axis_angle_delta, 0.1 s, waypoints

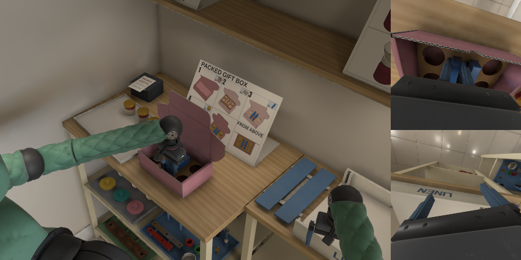R 598 -673 136, 0 0 -100, 0 100 0, 110. L 803 -76 53, 0 1 -100, 40 92 1, 19. Base. Camera -239 -563 1225, 71 27 -65, 36 -93 0

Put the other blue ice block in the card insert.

right position: 0.0 0.0 0.0; rotation: -0.53 -0.74 -0.42 0.1
left position: 0.0 -0.1 0.0; rotation: -0.38 -0.91 -0.18 0.1; gripper: 2.5
base: 0.0 0.0 0.0
